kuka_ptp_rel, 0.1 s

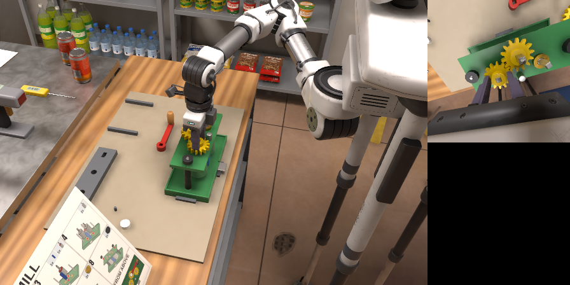R joints 66 106 -80 134 -72 86 74, 574 24 165, 0 0 -100, -10 -100 0, 35. Torso joints 678. Base. Camera 372 836 938, 14 -72 -68, -98 -22 3

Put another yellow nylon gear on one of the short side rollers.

GRIP(41.5)
